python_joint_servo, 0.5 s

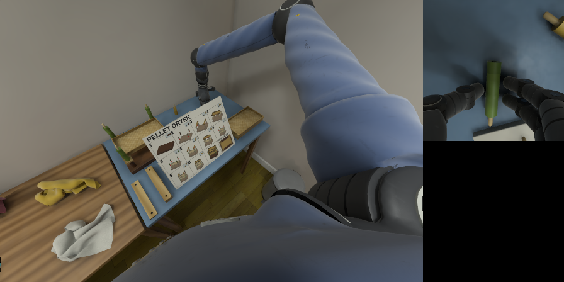R joints 101 27 -126 79 -61 15 -41, 900 -243 802, -1 -1 -100, -100 -7 1, 29, tips 0 -27 176, 15 24 178, -15 26 178. Torso joints 672. Base. Camera 128 -30 1480, 57 -20 -80, -33 -94 0
arm.servo_j([1.759, 0.470, -2.204, 1.372, -1.072, 0.264, -0.721])
arm.gripper.move(0.029)
arm.move_thumb(0.000, -0.027, 0.176)
arm.move_index(0.015, 0.024, 0.178)
arm.move_middle(-0.015, 0.026, 0.178)
torso.move(0.672)
base.move(0.000, 0.000, 0.000)

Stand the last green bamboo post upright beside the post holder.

arm.servo_j([1.754, 0.452, -2.193, 1.374, -1.078, 0.259, -0.701])
arm.move_thumb(0.000, -0.025, 0.175)
arm.move_index(0.015, 0.022, 0.177)
arm.move_middle(-0.015, 0.024, 0.177)
